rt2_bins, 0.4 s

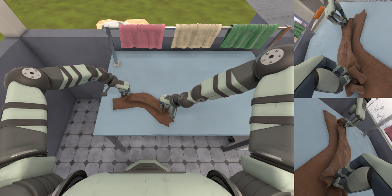R 465 -95 848, 0 0 -100, 72 69 0, 0, tips 13 30 105, 18 42 105, 3 41 105, -10 38 102. L 555 132 848, 0 0 -100, -17 99 0, 0, tips 18 -40 101, 19 -51 107, 5 -40 104, -10 -38 102. Base. Head 0 57. Camera 126 0 1477, 54 0 -84, 0 -100 0

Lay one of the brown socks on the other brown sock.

0 111 134 116 128 128 128 255 128 128 128 128 128 128 128 128 128 128 128 128 110 135 116 128 128 128 255 128 128 128 128 128 128 128 128 128 128 128 128 128 128 128 128 128
